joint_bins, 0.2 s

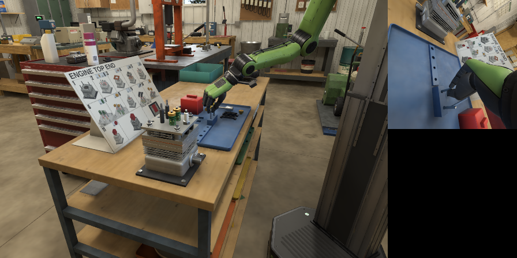R joints -7 20 88 -40 0, 454 -347 893, 7 -34 -94, 100 6 5, 0, tips 15 38 124, 16 56 125, 6 44 74, -10 40 66. Torso joints 923. Base. Camera 917 481 1240, -38 -83 -42, -91 42 -1

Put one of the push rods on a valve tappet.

127 130 137 119 131 0 128 128 128 128 128 128 128 128 128 128 128 128 128 128 128 128
